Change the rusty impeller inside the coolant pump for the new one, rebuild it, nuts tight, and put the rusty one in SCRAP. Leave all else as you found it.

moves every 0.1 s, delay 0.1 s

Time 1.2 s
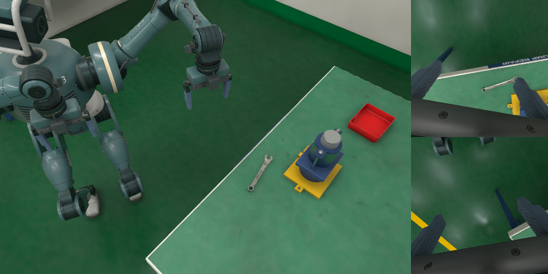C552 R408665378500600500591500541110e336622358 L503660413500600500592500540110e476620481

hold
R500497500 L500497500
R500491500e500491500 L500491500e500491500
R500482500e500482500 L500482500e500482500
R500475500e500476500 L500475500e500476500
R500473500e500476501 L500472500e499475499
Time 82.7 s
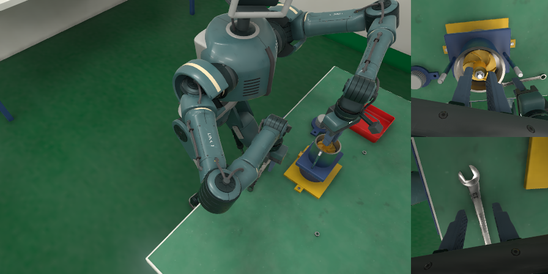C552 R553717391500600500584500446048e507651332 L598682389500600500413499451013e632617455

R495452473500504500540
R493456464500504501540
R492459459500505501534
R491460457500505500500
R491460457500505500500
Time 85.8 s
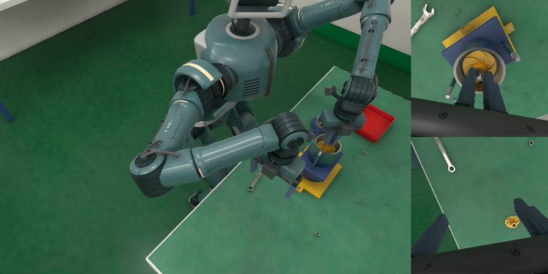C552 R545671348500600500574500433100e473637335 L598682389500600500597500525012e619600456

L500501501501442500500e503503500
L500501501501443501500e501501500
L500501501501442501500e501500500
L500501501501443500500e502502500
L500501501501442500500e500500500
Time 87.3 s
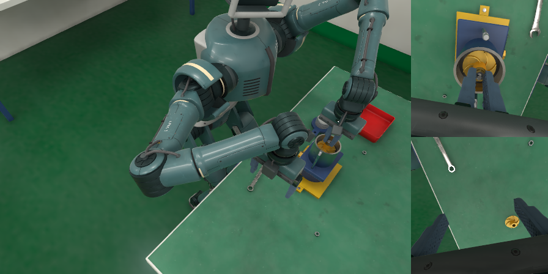C552 R545671348500600500574500433100e473637335 L598682389500600500433500574012e616597455

L500500500500541500500e512510501
L500499500500555500500
L500499500500561500500e517516501
L501500500499562500500
L500500499499562500500e514517500
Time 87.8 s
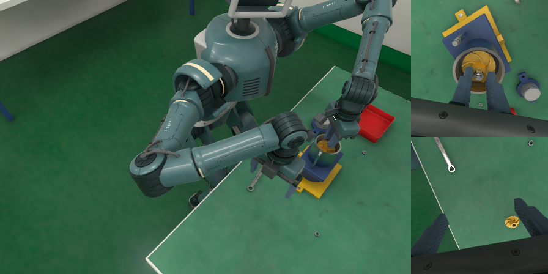C552 R545671348500600500574500433100e473637335 L598682389500600500512500599021e624604456

L500501500500563500500
L500500500500563500500e512516499
L500500500500562500500
L500500500499562500500e509515499
L500501500499562500500
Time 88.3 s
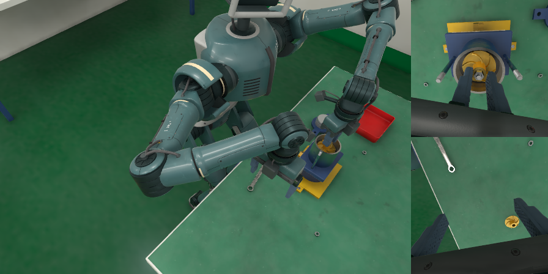C552 R545671348500600500574500433100e473637335 L598682389500600500594500533021e630613456

L500500500500562500500e508514499
L499500500500563500500
L500500499499563500500e506513498
L500501500499562500500
L500500500499562499500e504512498
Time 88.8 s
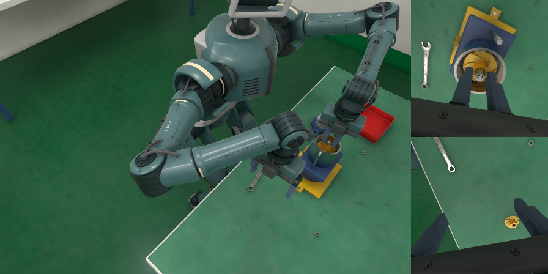C552 R545671348500600500574500433100e473637335 L598682389499600500571500430021e634621455

L500500500500562499500
L500500500500562500500e503511498
L500500500500562500500
L500500500499563500500e503510499
L500500500499562500500
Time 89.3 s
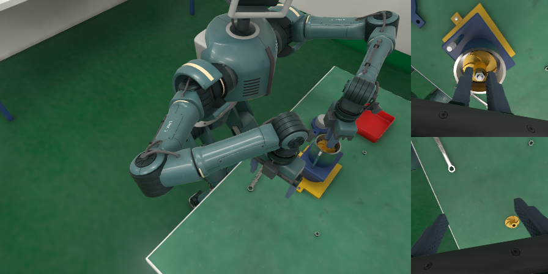C552 R545671348500600500574500433100e473637335 L598682389500600500470500405021e636627454

L500500500499562500500e503509499
L500501500500560500500
L500500500500547500500
L500501500500531500479
L500500500499515500500
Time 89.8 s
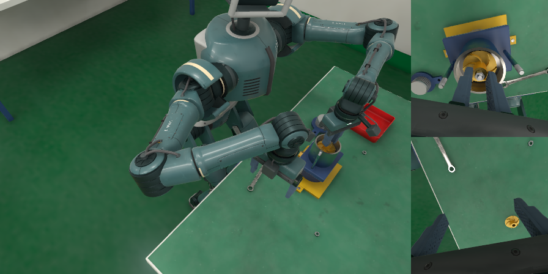C552 R545671348500600500574500433100e473637335 L598682389500600500404500471021e637632453

hold
hold
hold
hold
L500500500500476500500e498492501
L500500500501452500500
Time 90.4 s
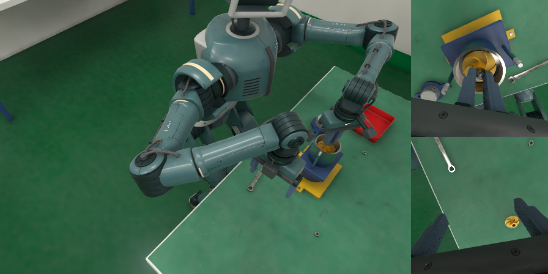C552 R545671348500600500574500433100e473637335 L598682389500600500403500477012e637631454

L500500500501441500500
L500500500501440500500e497490501
L500500500501439500500
L500500500501439500500e497488502
L500500500501440500500
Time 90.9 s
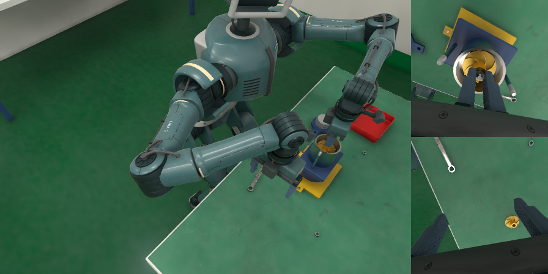C552 R545671348500600500574500433100e473637335 L598682389500600500472500404012e635626454

L500500500501440500500e496487502
L500500500501439500500
L500500501501439500500e495487502
L500500501501439500500
L500500501501440500500e494486502
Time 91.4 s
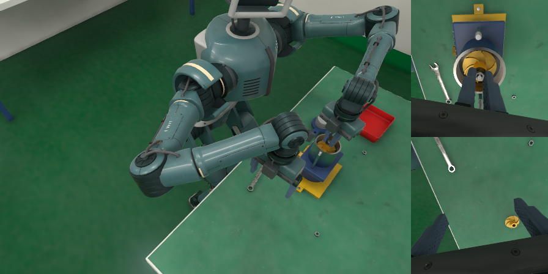C552 R545671348500600500574500433100e473637335 L598682389500600500571500430012e633620455

L500500501501440501500
L500500501501440501500e493485501
L500500501501439500500
L500500501501439500500
L500500501501440500500e490485501
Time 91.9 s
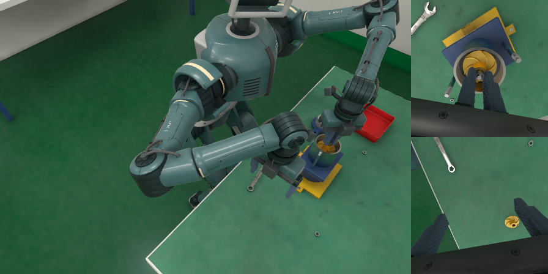C552 R545671348500600500574500433100e473637335 L598682389500600500596500529012e630613456

L500500501501440500500
L500500501501440500500e487482501
L500500501501439500500
L500500501501439500500e484482500
L500500501501440500500
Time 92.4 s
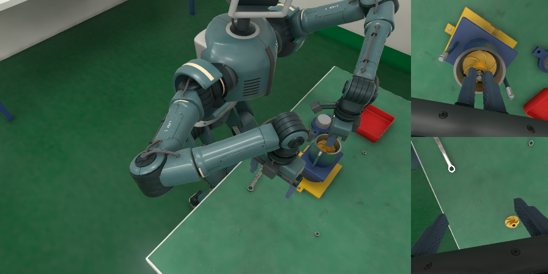C552 R545671348500600500574500433100e473637335 L598682389500600500519500598012e623604456

L500500501501440500500
L500500501501444500500e482484498
L500500500500463500500
hold
hold
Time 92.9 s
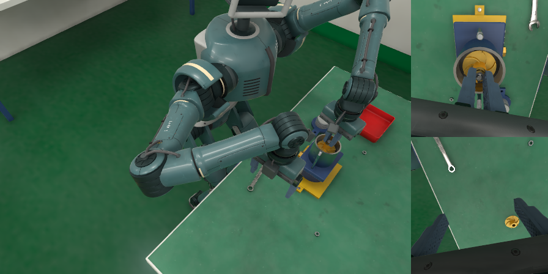C552 R545671348500600500574500433100e473637335 L598682389500600500438500579012e616598456

hold
L500500500500511500510
L500500500500524500509
L500500500500540500500
L500500500500553500500e515514500
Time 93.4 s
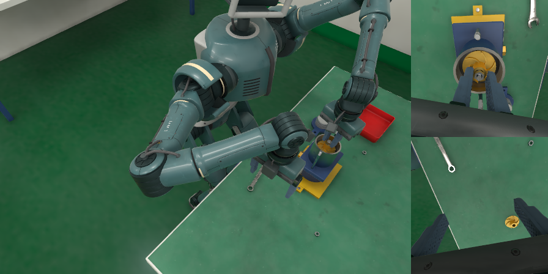C552 R545671348500600500574500433100e473637335 L598682389500600500457500590021e620601456

L500500500500560500500
L500500500499562500500e514516500
L500501500499562500500
L500501500499563500500
L500500500500562500500e511516499
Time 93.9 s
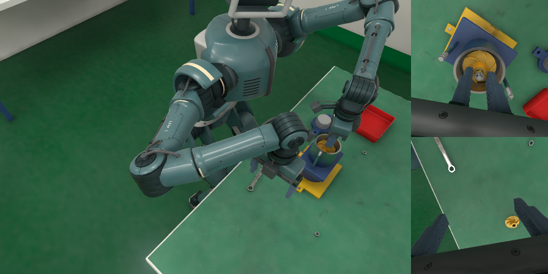C552 R545671348500600500574500433100e473637335 L598682389500600500559500581021e628610456

L500500500500562500500
L500500500499562500500e508514499
L500500500499562500500
L500500500499562499500e507513499
L500500500500562499500
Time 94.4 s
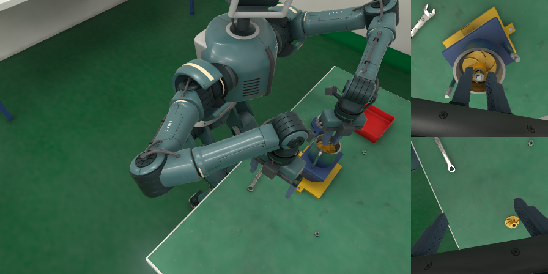C552 R545671348500600500574500433100e473637335 L598682389499600500599501483021e632617455

L500500500500562500500e505513498
L500501500500563500500
L500500500499562500500e505512499
L500500500499563500500
L500500500499563500500e503510498
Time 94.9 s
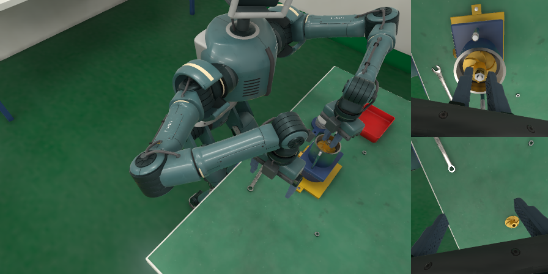C552 R545671348500600500574500433100e473637335 L598682389500600500529500404021e635624455

L500501500500562499500
L500500500499562499500
L500500500500562500500e503510499
L500500500500562500500
L499500500500559500500
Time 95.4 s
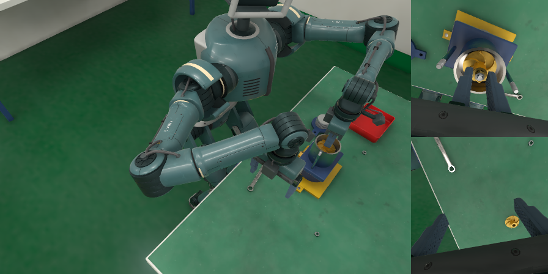C552 R545671348500600500574500433100e473637335 L598682389500600500427500432021e636630454

L499501500499547500500e501506499
L500500500499530500479
L501500500500515500500
hold
L500500500
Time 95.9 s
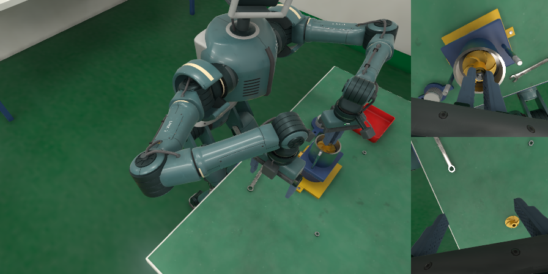C552 R545671348500600500574500433100e473637335 L598682389500600500401500486013e637632453

hold
hold
L500500500500476500500
L500500500500452500500e499492502
L500500500500440500500
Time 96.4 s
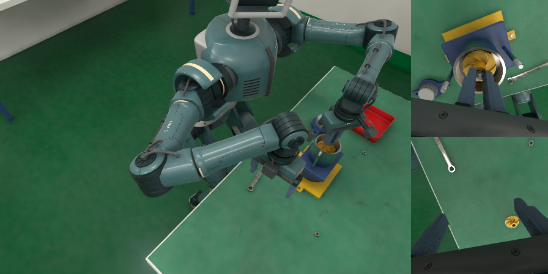C552 R545671348500600500574500433100e473637335 L598682389500600500411500455012e637631454

L500500500501439500500
L500500500501438500500e497489501
L500500500501438500500
L501500500501438500500e496487502
L501500500501439500500
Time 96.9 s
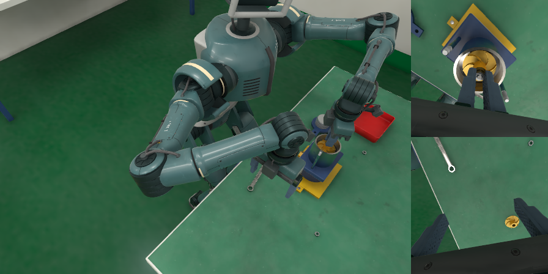C552 R545671348500600500574500433100e473637335 L598682389500600500499500400012e635625454

L501500500501438500500e496488502
L501500501501438500500
L500500501501439500500e495486502
L500500501501439500500
L500500501501439500500e493485501
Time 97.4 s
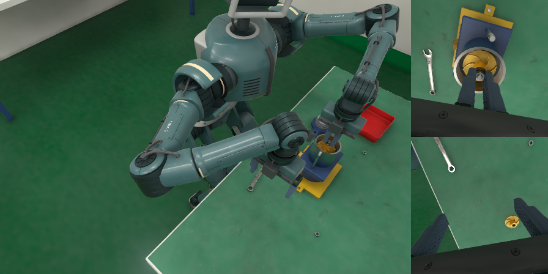C552 R545671348500600500574500433100e473637335 L598682389500600500588500453012e633619455

L500500501501439500500
L500500501501439500500e492485501
L500500501501439501500
L500500501501438501500e490484501
L500500501501438500500
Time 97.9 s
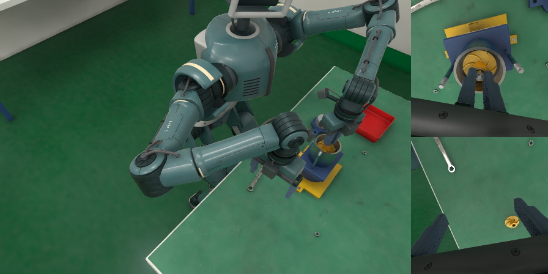C552 R545671348500600500574500433100e473637335 L598682389500600500582500557012e629611456

L500500501501439500500e488483500
L500500501501439500500
L500501501501439500500e485482500
L500501501501439500500
L500501501501439500500e482483499
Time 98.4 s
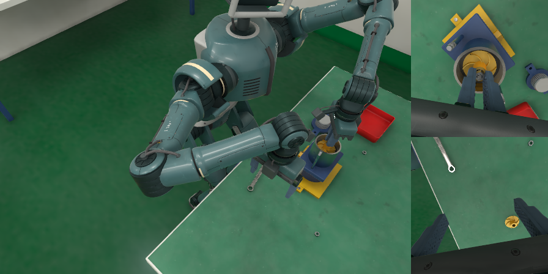C552 R545671348500600500574500433100e473637335 L598682389500600500488500599012e622603456

L500501501501443500500
L500501500501463500500
L500501500500485500500
hold
hold
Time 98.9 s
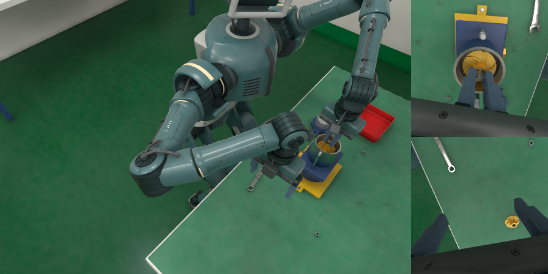C552 R545671348500600500574500433100e473637335 L598682389500600500437500578012e617598456

L500501500500511500510
L500501500500524500509
L500500500500541500500e511510500
L500499500500552500500
L500499500499558500500e515515501
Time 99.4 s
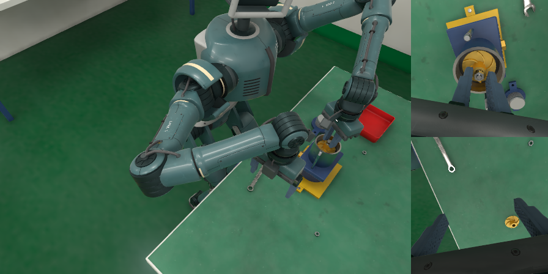C552 R545671348500600500574500433100e473637335 L598682389500600500484500599021e622602456

L500500500499560500500
L500500500500560500500e513516500
L500500500500560500500
L500500499500559500500e511516499
L500500500499560500500
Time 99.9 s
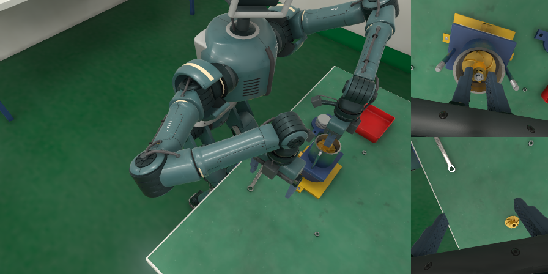C552 R545671348500600500574500433100e473637335 L598682389500600500579500562021e629611456

L500500500499560500500e508514499
L500500500500560500500
L499500499500559500500e506513498
L500500500500559500500
L500500500499560500500e506512499
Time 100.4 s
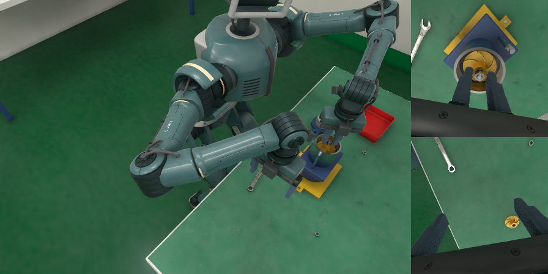C552 R545671348500600500574500433100e473637335 L598682389500600500592501461021e633619455

L500501500499560500500
L500500500499560500500e504511498
L500500500500560499500
L500500500499560499500
L499500500500557500500e503510499
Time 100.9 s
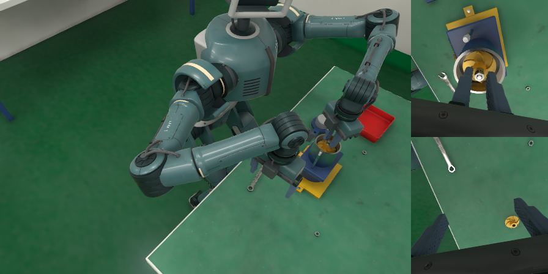C552 R545671348500600500574500433100e473637335 L598682389500600500510500401021e635625454

L500500500500545500500
L500500500500530500479
L500500500500515500500
hold
hold
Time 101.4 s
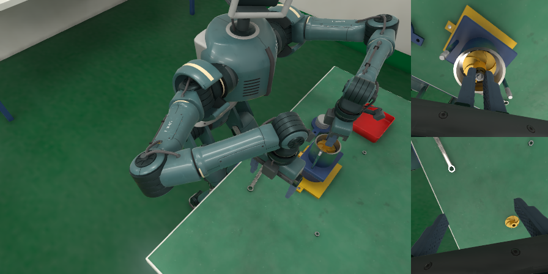C552 R545671348500600500574500433100e473637335 L598682389500600500463500407012e636628454

hold
L500500500500500500500
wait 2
L500500500500477500500e499494501
L500500500500454500500
L500500500500442500500e497488502
L500500500501441500500
